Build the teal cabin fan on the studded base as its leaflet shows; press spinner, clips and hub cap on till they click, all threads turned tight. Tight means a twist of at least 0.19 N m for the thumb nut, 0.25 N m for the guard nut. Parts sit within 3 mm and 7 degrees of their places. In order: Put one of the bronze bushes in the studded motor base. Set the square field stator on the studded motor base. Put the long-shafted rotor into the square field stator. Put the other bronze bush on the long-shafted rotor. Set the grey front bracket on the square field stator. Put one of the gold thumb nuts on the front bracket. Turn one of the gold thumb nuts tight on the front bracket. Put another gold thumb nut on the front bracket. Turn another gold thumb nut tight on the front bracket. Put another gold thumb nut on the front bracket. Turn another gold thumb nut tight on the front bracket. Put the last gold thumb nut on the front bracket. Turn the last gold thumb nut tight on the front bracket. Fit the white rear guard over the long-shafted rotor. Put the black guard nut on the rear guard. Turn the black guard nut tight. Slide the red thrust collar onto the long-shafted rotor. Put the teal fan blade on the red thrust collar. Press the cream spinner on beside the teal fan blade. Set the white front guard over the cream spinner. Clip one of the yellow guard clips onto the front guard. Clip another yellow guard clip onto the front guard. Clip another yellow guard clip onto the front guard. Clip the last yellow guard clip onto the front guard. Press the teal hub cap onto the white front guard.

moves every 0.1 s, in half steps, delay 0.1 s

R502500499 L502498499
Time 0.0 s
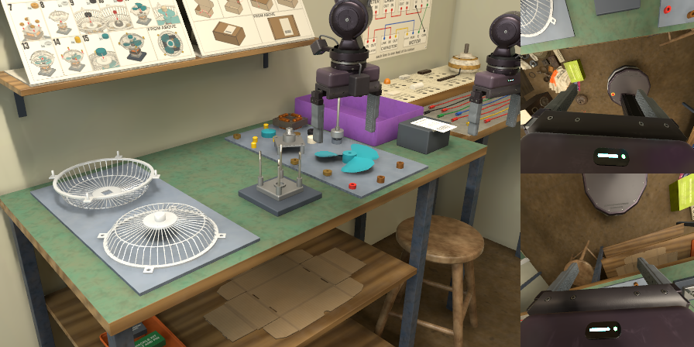C524 R627598527500600500411500454110e695561470 L539586486500600500589500546110e515488422

B502501503
B509505510
B517511520
B525516529
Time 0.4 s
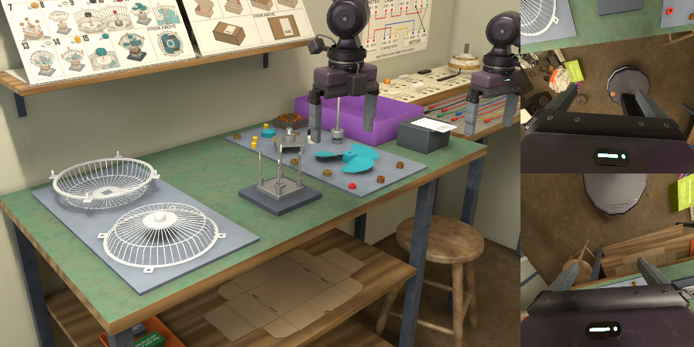C524 R624598528500600500412500452110e693561471 L536585485500600500588500548110e514488421

R493500502 B533520537
B539524544
B543527550
B546529554
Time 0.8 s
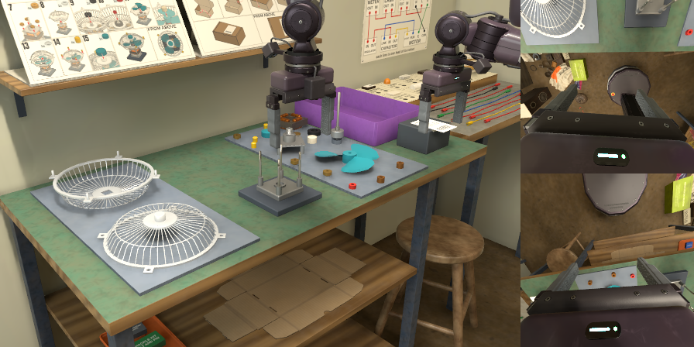C524 R596598534500600500419500442110e674561484 L514586480500600500581500558110e502488415

B547531556
B547531556
B546530555
B544529552
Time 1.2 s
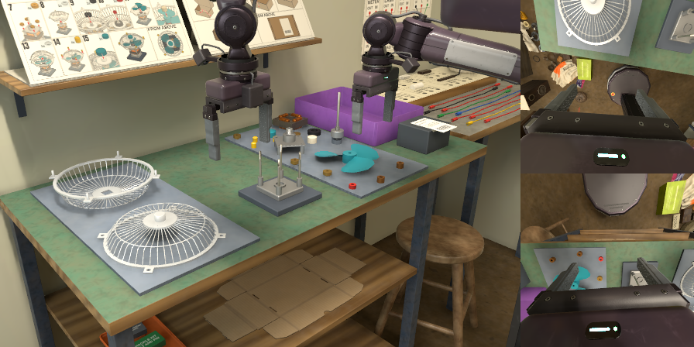C524 R557598535500600500430500428110e644561500 L486586467500600500570500571110e486488401

B540526547
B535522540
B528517533
B521512524
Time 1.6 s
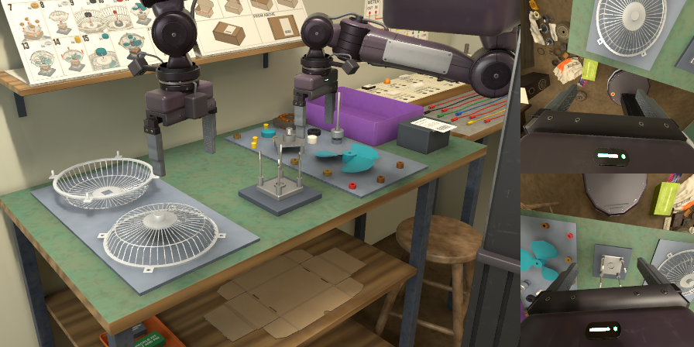C524 R526598531500600500441500419110e616561508 L465586454501600500559500580110e474488388

B513507514
L508496502
hold
hold
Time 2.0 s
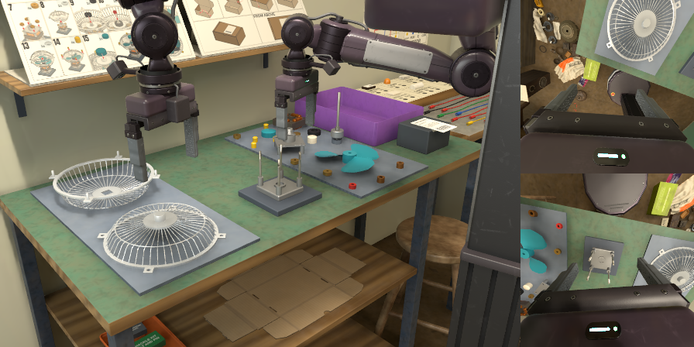C524 R519598529500600500444500417110e607560510 L460586450500600500556500583110e470488383

hold
hold
hold
hold
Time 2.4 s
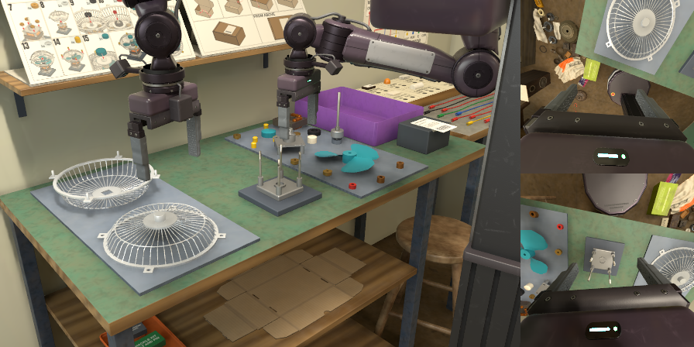C524 R519598529500600500444500417110e606561511 L461586451500600500557500583110e470488384

hold
hold
hold
hold
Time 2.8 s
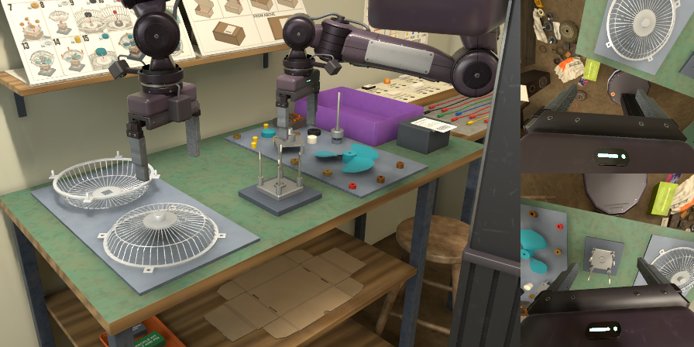C524 R519598529500600500444500417110e606561510 L461586451500600500557500583110e470488384

hold
hold
hold
hold
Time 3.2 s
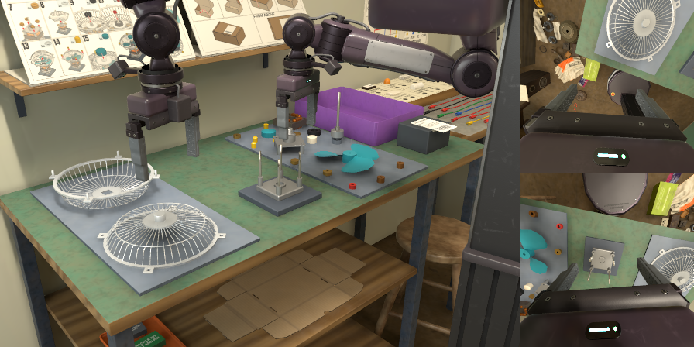C524 R519598529500600500444500417110e606561510 L460586451500600500556500583110e470488384

hold
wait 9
B500500502
B500500512
B500500529
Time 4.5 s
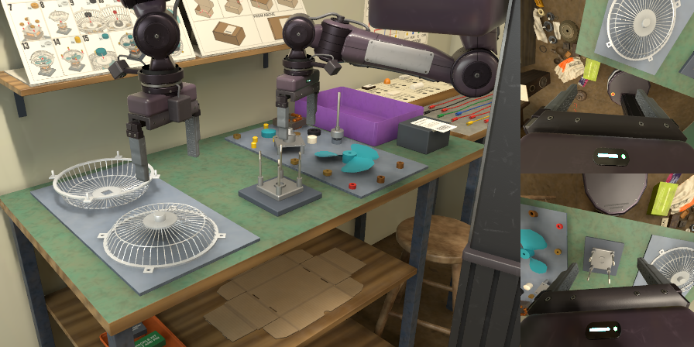C524 R519598529500600500444500417110e606561510 L461586450500600500556500583110e470488383

B500500545
B500500553
B500500552
B500500543
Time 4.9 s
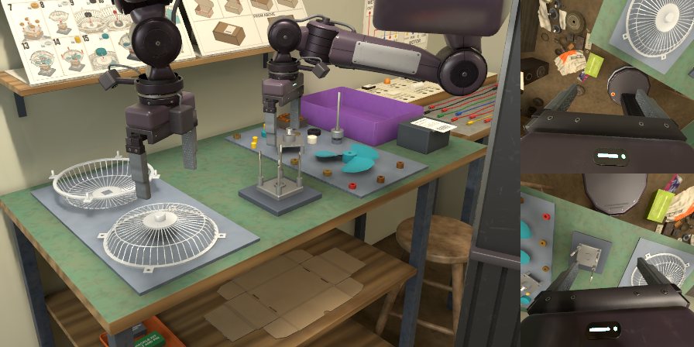C524 R509598519500600500456500410110e600561513 L463586433500600500544500590110e481488370

B500500527
hold
hold
R501500502
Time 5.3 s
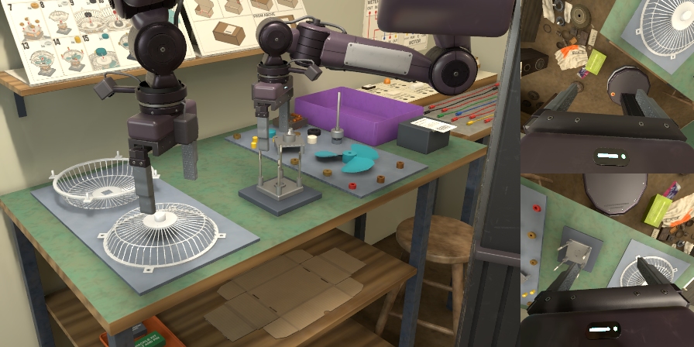C524 R505598514500600500462500407110e595561515 L465586425500600500538500593110e489488362

hold
hold
hold
hold
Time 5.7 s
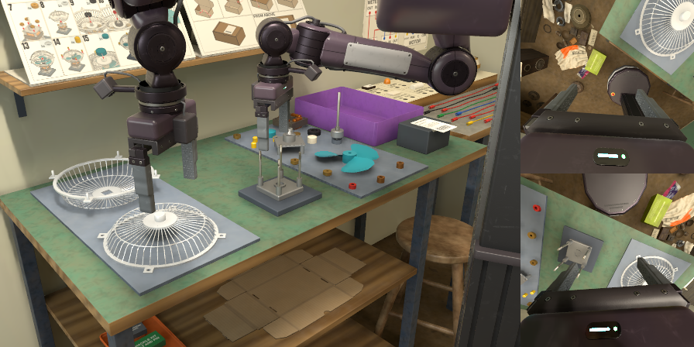C524 R505598515500600500462500407110e595561515 L465586425500600500538500593110e489488362

hold
hold
hold
hold
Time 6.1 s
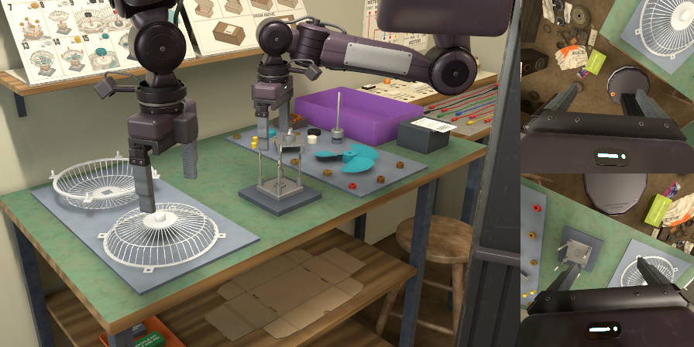C524 R505598515500600500462500407110e595561515 L465586425500600500538500593110e489488362

hold
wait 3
R496496501501496502500
R484490499504492507500
R470482497507486512500
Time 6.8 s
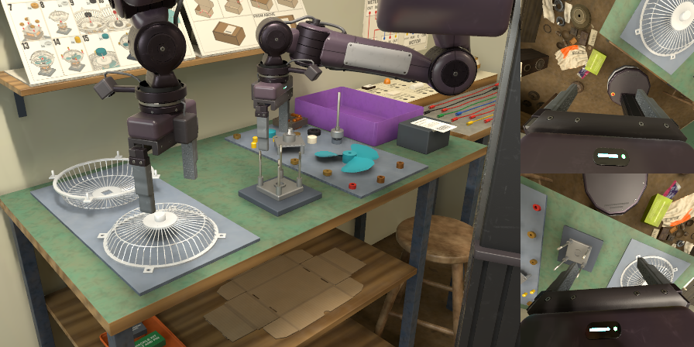C524 R505598515499600501463500407110e594561515 L465586425500600500538500593110e489488362

R456474493509478519500
R445468490510470524500
R436460485513462527500
R430452477518456530500
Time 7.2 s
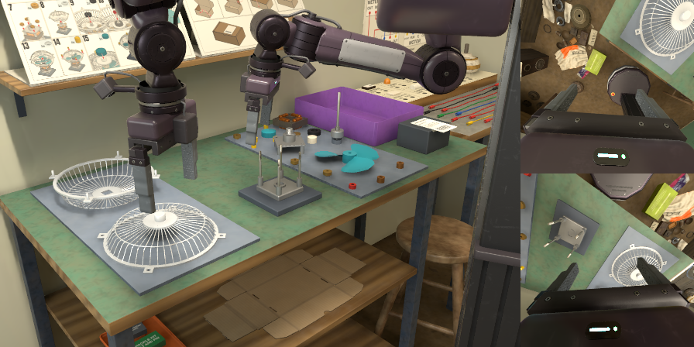C524 R495593513485599506479503402110e590561520 L465586425500600500538500593110e489488362

R427446470522452533500
R430444463523446534500
R436444454526438533500
R446448449528434531500
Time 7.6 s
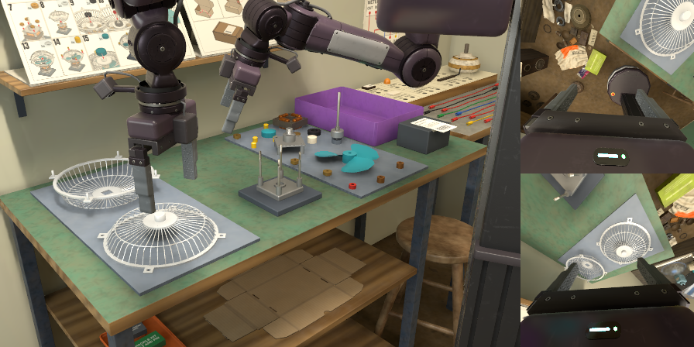C524 R478581506459590511514519403110e580559533 L465586425500600500538500593110e489488362

R459456446531432530500
R474468447532428526500
R489484453536426521500
R504502464537428515500
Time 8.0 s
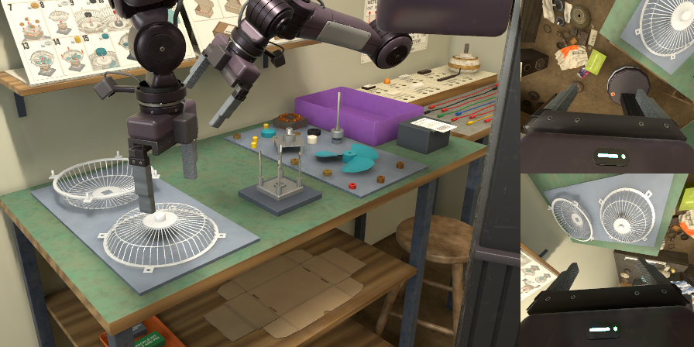C524 R468572494436577504553547429110e569552549 L465586425500600500538500593110e489488362

R519520478539428509500e464436573
R532536497541430504500e468426574
R541548524541436495500e478424569
R551556546539440488500e486420563
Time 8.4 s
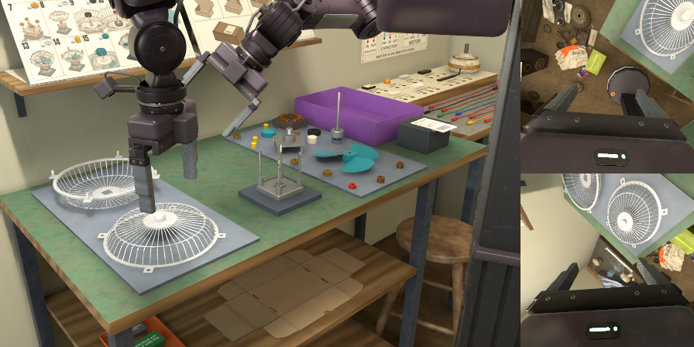C524 R471576489432573490573566484110e561537566 L465586425500600500538500593110e489488362

R560558567536446483500e493418558
R567558586535454479500e501418552
R571552600533462474500e507420548
R574544609527468470500e514424539
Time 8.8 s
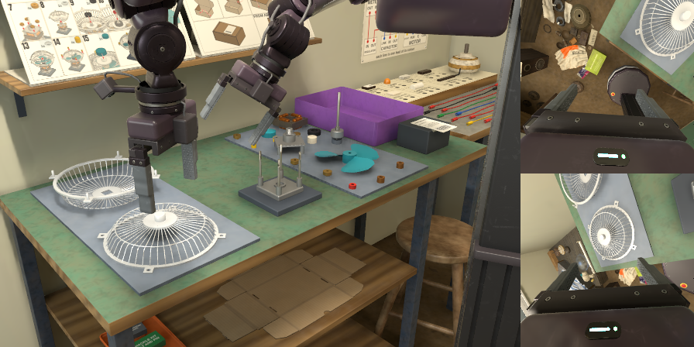C524 R483589503447584487577554534110e560519579 L465586425500600500538500593110e489488362

R578534610524474469500e519430535
R581524607519480470500e525436528
R581516601515484471500e527444520
R578510589512488472500e526450518
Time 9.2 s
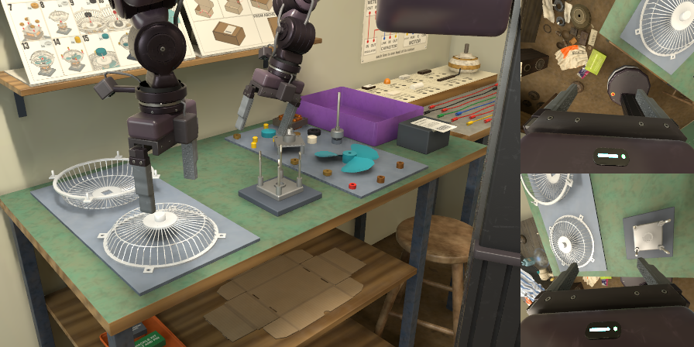C524 R500597528469595495577528558110e565503587 L465586425500600500538500593110e489488362

R573504578508492473500e525460514
R566500565505496476500e524468509
R562498553504498480500e521472506
R553496540503498484500e515474504
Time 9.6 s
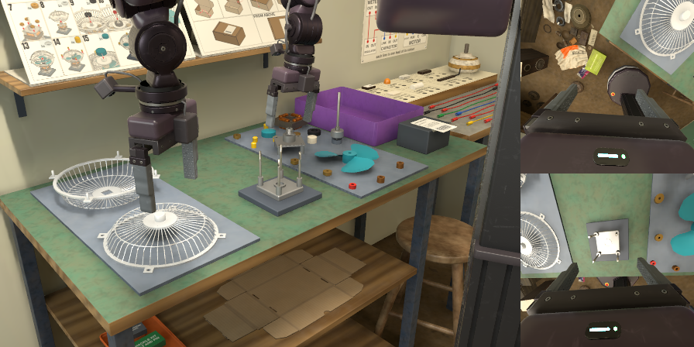C524 R516598545488599499576509564110e573494591 L465585426500600500538500593110e489488362

R542496529500500487500e512484501
R532496520501500490500e508490502
R521496512500500492500
R509498505
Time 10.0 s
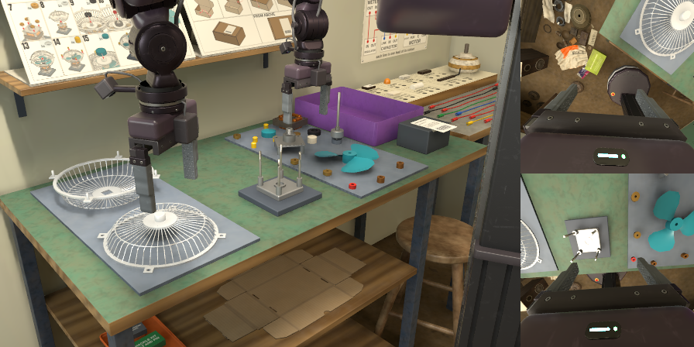C524 R526598553499600500576501565110e577490592 L465585426500600500538500593110e489488362

R504500501
hold
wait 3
R504498499
hold
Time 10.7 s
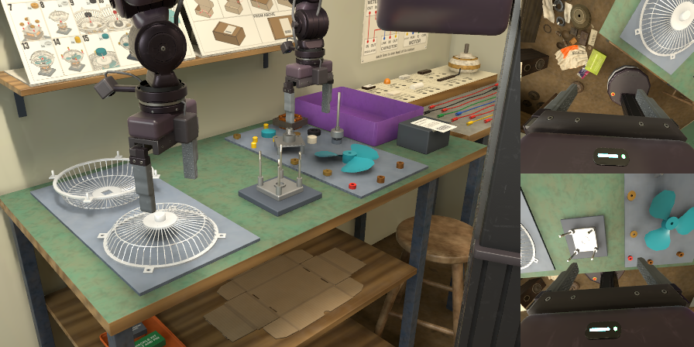C524 R527598553500600500576500565110e577489592 L465586426500600500538500593110e489488362

R502498499
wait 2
R514504502500500500460
R528512504499500502460
R550524508499500502460
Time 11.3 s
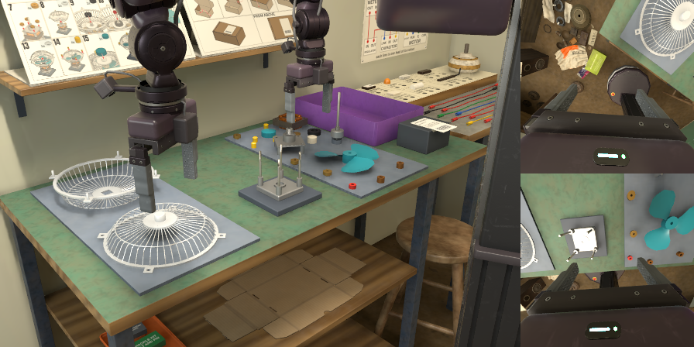C524 R528598553500600500576500565110e579490592 L465586426500600500538500593110e489488362

R571536512
R587544515500500500460e571514498
R591546516500500500460e579514494
R593546517500500500460e579510488
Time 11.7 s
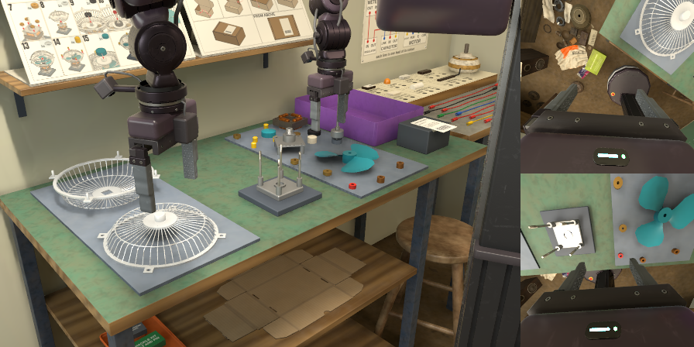C524 R542606556500600500576500565074e592492592 L465586426500600500538500593110e489488362

R593546517
R593548517502500501500
R589550516
R576556512
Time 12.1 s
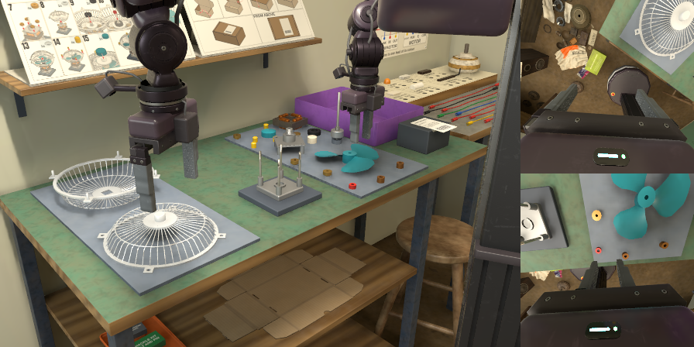C524 R563617560500600500576500565034e607492589 L465585426500600500538500593110e489488362

R560558509
R536546504
R515530500e492518500
R504514499
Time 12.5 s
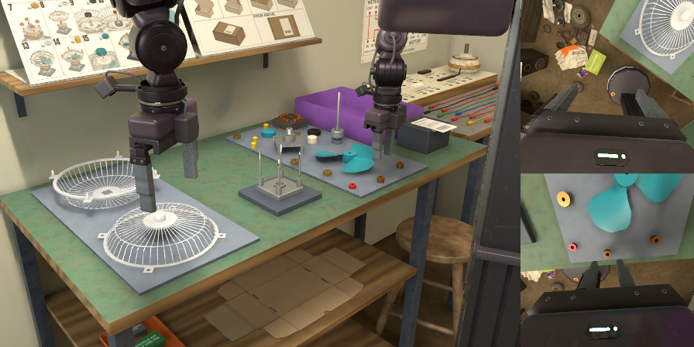C524 R576629562500600500576500565034e607494589 L465585426500600500538500593110e489488362

hold
hold
hold
R501514498
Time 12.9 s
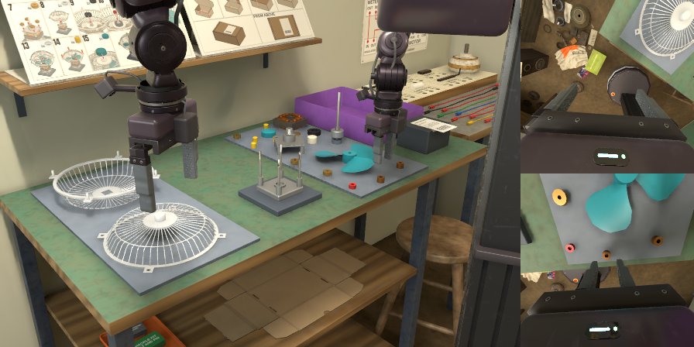C524 R576631562500600500576500565034e607496589 L465586426500600500538500593110e489488362

R501528498
R501540496
R501548496
R501540498
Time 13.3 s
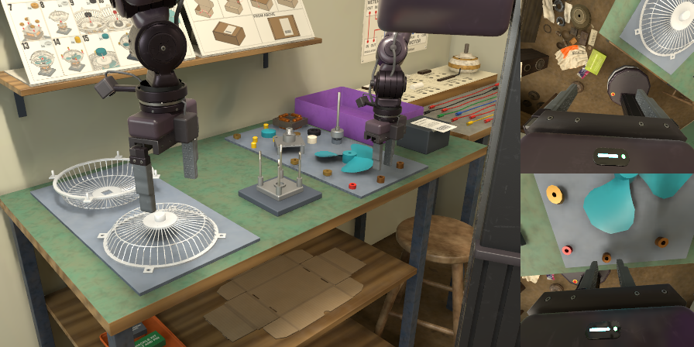C524 R576636562500600500576500565034e603500589 L465585426500600500538500593110e489488362

R502526499
R502512499
hold
hold
